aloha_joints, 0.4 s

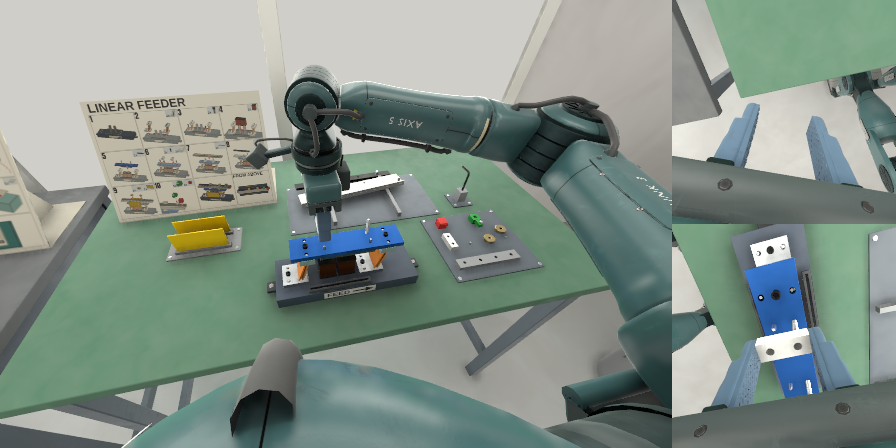R joints 89 24 -81 100 -89 99 -13, 428 -53 175, 0 -1 -100, 100 0 0, 45. L joints 122 90 -101 118 99 -107 4, 329 414 233, 1 0 -100, -43 -90 -1, 45. Torso joints 384. Base. Head -11 45. Camera 109 -16 495, 69 -14 -71, -19 -98 0
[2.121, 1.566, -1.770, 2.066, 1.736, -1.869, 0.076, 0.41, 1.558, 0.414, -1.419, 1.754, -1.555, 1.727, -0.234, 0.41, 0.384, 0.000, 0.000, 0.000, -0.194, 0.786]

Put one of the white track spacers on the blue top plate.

[2.121, 1.565, -1.770, 2.066, 1.736, -1.869, 0.076, 0.41, 1.541, 0.417, -1.431, 1.756, -1.574, 1.711, -0.238, 0.32, 0.384, 0.000, 0.000, 0.000, -0.194, 0.786]
